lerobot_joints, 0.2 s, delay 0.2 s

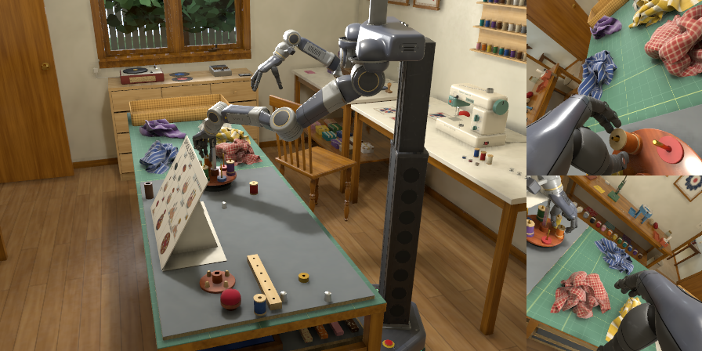R joints 85 68 -63 108 76 -84 -1, 440 -364 318, 0 0 -100, 97 26 0, 96, tips 15 -12 123, 21 106 124, 4 106 125, -13 107 122, -28 104 102. L joints -3 61 -50 35 56 -50 -27, 664 -44 114, 4 2 -100, -64 77 -1, 35, tips 15 -22 124, 24 -73 125, 7 -72 125, -10 -43 56, -22 -41 51. Torso joints 726. Base. Camera 300 1837 841, 7 -92 -39, -100 -7 -2
{"right_j1.pos": 84.6, "right_j2.pos": 68.4, "right_j3.pos": -62.9, "right_j4.pos": 107.8, "right_j5.pos": 75.8, "right_j6.pos": -84.0, "right_j7.pos": -1.2, "right_grip.pos": 100, "right_thumb_x.pos": 15.0, "right_thumb_y.pos": -12.0, "right_thumb_z.pos": 123.1, "right_index_x.pos": 21.1, "right_index_y.pos": 105.6, "right_index_z.pos": 124.2, "right_middle_x.pos": 4.0, "right_middle_y.pos": 106.3, "right_middle_z.pos": 125.3, "right_ring_x.pos": -12.5, "right_ring_y.pos": 106.7, "right_ring_z.pos": 121.6, "right_little_x.pos": -28.1, "right_little_y.pos": 104.4, "right_little_z.pos": 102.2, "left_j1.pos": -3.4, "left_j2.pos": 61.2, "left_j3.pos": -50.1, "left_j4.pos": 34.9, "left_j5.pos": 56.2, "left_j6.pos": -50.1, "left_j7.pos": -27.4, "left_grip.pos": 37, "left_thumb_x.pos": 14.7, "left_thumb_y.pos": -22.2, "left_thumb_z.pos": 124.4, "left_index_x.pos": 24.2, "left_index_y.pos": -72.8, "left_index_z.pos": 125.0, "left_middle_x.pos": 6.5, "left_middle_y.pos": -72.1, "left_middle_z.pos": 125.4, "left_ring_x.pos": -9.9, "left_ring_y.pos": -42.6, "left_ring_z.pos": 56.3, "left_little_x.pos": -21.9, "left_little_y.pos": -41.4, "left_little_z.pos": 51.2, "t1.pos": 725.9, "forward.pos": 0.0, "left.pos": 0.0, "turn_left.pos": 0.0}

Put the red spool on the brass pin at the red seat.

{"right_j1.pos": 84.7, "right_j2.pos": 68.4, "right_j3.pos": -62.9, "right_j4.pos": 107.9, "right_j5.pos": 75.8, "right_j6.pos": -84.0, "right_j7.pos": -1.1, "right_grip.pos": 100, "right_thumb_x.pos": 14.9, "right_thumb_y.pos": -12.0, "right_thumb_z.pos": 123.1, "right_index_x.pos": 21.1, "right_index_y.pos": 105.6, "right_index_z.pos": 124.3, "right_middle_x.pos": 3.9, "right_middle_y.pos": 106.3, "right_middle_z.pos": 125.3, "right_ring_x.pos": -12.6, "right_ring_y.pos": 106.7, "right_ring_z.pos": 121.6, "right_little_x.pos": -28.2, "right_little_y.pos": 104.3, "right_little_z.pos": 102.2, "left_j1.pos": 1.8, "left_j2.pos": 57.4, "left_j3.pos": -53.4, "left_j4.pos": 55.1, "left_j5.pos": 47.4, "left_j6.pos": -58.7, "left_j7.pos": -10.7, "left_grip.pos": 46, "left_thumb_x.pos": 14.7, "left_thumb_y.pos": -17.1, "left_thumb_z.pos": 124.3, "left_index_x.pos": 24.2, "left_index_y.pos": -75.9, "left_index_z.pos": 124.9, "left_middle_x.pos": 6.7, "left_middle_y.pos": -76.7, "left_middle_z.pos": 125.4, "left_ring_x.pos": -9.9, "left_ring_y.pos": -40.6, "left_ring_z.pos": 63.3, "left_little_x.pos": -21.9, "left_little_y.pos": -40.3, "left_little_z.pos": 57.3, "t1.pos": 725.9, "forward.pos": 0.0, "left.pos": 0.1, "turn_left.pos": 0.0}
